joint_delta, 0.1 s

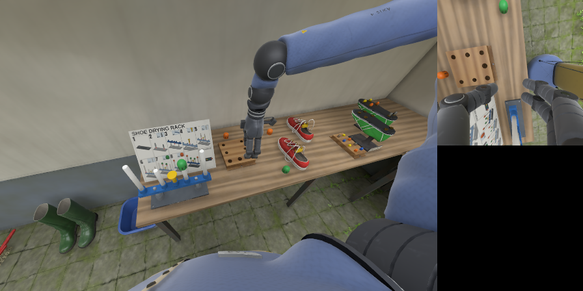R joints 122 46 -118 137 -71 13 4, 533 -219 276, -2 1 -100, -99 11 2, 48, tips 0 -36 177, 15 34 178, -15 34 178. Torso joints 709. Base. Head -10 47. Camera 134 -20 764, 66 -11 -74, -17 -99 0

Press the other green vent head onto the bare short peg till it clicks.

R495552467496488467429501t500500500i500500500m500500500 T499 B500500500
